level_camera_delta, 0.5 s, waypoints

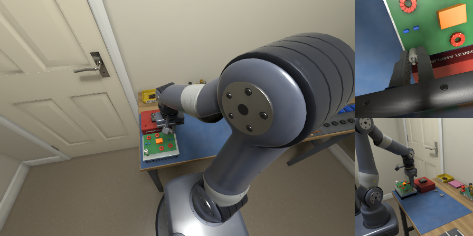R -30 539 334, 0 100 0, -98 0 -18, 13. Base. Camera 624, 0 80 60, 100 0 0

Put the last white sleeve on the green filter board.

R500500499500500500515 B500500500
